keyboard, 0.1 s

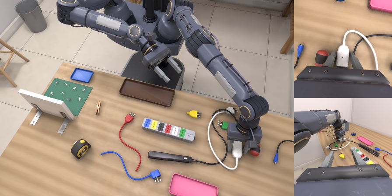R 68 718 538, 64 31 -71, -72 -7 -69, 58. L 313 872 284, -1 96 -29, -98 5 20, 48. Camera 891, -4 86 52, 100 5 0

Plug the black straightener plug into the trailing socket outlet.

L> r1
